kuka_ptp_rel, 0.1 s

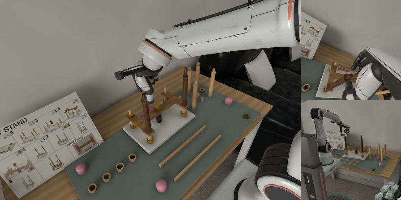R joints -11 -12 124 -42 44 36, 553 38 328, 2 -3 -100, 95 -31 3, 25, tips 23 34 155, 24 99 157, 9 61 99, -15 58 85, -31 57 77. Torso joints 495. Base. Camera 84 351 781, 62 -45 -65, -65 -76 -9

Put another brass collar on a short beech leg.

PTP_REL {A1 1.43, A2 -1.25, A3 -0.12, A4 1.51, A5 0.69, A6 -3.02}
GRIP(24.6)
SET_middle({middle_x 0.0, middle_y 0.3, middle_z 1.6})
SET_ring({ring_x 0.1, ring_y 1.1, ring_z 0.9})
